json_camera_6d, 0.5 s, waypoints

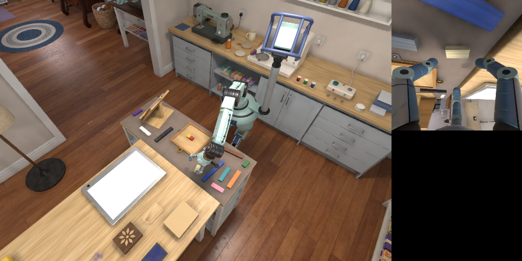R 8 211 1357, -40 42 82, -77 33 -54, 81, tips 0 -49 146, 42 24 147, -42 24 147. Base. Camera 2126, 0 -62 -79
{"arm": {"position": [0.008, 0.211, 1.357], "rotation": [0.497, 0.845, -0.195, -0.772, 0.328, -0.544], "gripper": 0.081, "thumb": [0.000, -0.049, 0.146], "index": [0.042, 0.024, 0.147], "middle": [-0.042, 0.024, 0.147]}, "base": [0.000, 0.000, 0.000]}

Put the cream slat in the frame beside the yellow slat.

{"arm": {"position": [-0.004, 0.235, 1.392], "rotation": [0.504, 0.844, -0.185, -0.767, 0.338, -0.546], "gripper": 0.081, "thumb": [0.000, -0.049, 0.147], "index": [0.042, 0.025, 0.147], "middle": [-0.042, 0.025, 0.147]}, "base": [0.000, 0.000, 0.000]}
